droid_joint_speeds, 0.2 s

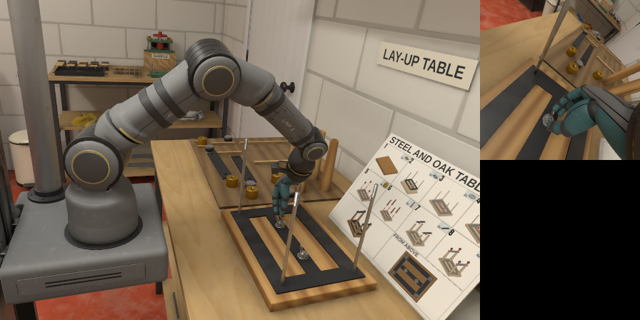R joints 15 43 22 90 8 51 -85, 490 67 75, -12 -27 -96, 11 95 -28, 18, tips 13 25 105, 20 55 106, 5 56 106. Torso joints 582. Base. Camera 90 -668 571, 32 86 -40, 95 -31 9

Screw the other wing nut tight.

[-0.09, 0.35, 0.26, -0.53, -0.68, 0.89, -1.55, 0.80, -0.002, -0.024, 0.007, 0.000, 0.005, 0.003, 0.000, -0.005, 0.001, 0.000, 0.000, 0.000, 0.00]
